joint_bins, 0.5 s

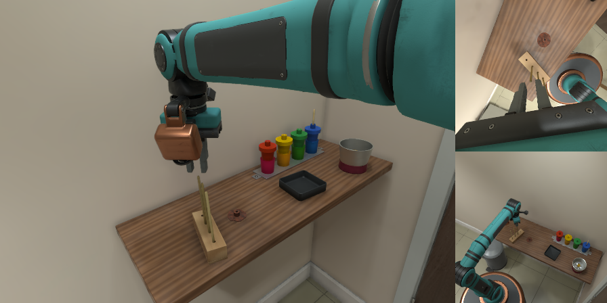R joints 7 -13 107 0 86 -137, 525 -58 192, 0 0 -100, -76 -64 0, 19. Base. Camera 93 217 458, 69 -58 -42, -66 -75 -6

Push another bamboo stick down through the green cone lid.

129 128 137 128 119 127 44 128 128 128
